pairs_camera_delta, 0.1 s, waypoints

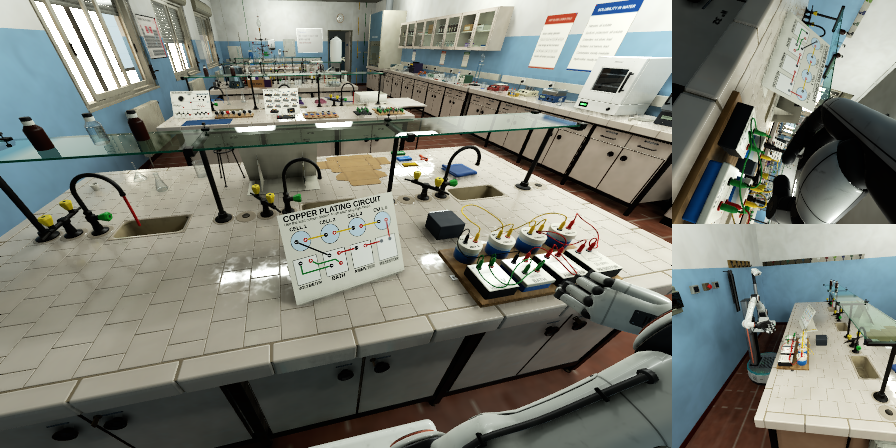R 642 175 674, 14 -23 96, -98 -17 11, 7, tips 24 47 155, 25 87 157, 9 62 105, -14 57 93, -30 56 85. Base. Camera 1599, 0 -81 -58

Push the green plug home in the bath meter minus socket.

done
